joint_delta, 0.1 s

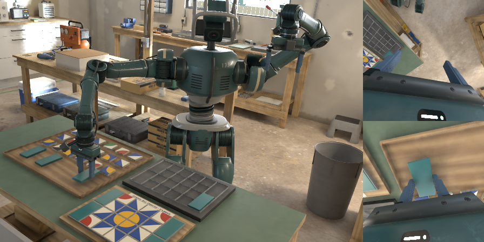R joints 96 64 -122 72 -79 66 39, 476 -498 39, 0 0 -100, -56 -83 0, 47. L joints 157 47 -119 99 -45 107 -132, 349 241 458, 1 0 -100, 0 100 0, 110. Torso joints 426. Base. Camera 1681 -238 750, -93 7 -37, 5 100 7

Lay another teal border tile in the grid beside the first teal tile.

R536488509576475531594483
